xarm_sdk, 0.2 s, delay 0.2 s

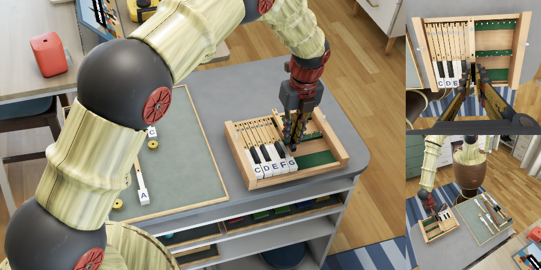R 560 -417 815, 0 1 -100, 29 -96 -1, 10. Base. Camera -278 -196 1754, 66 1 -75, 2 -100 1
arm.set_servo_cartesian([559.8, -417.4, 815.3, -179.7, 0.0, 16.9])
arm.set_gripper_position(64)
base.move(0.0, 0.0, 0.0)

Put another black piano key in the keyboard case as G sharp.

arm.set_servo_cartesian([558.5, -418.0, 807.8, -179.7, 0.0, 16.9])
arm.set_gripper_position(0)
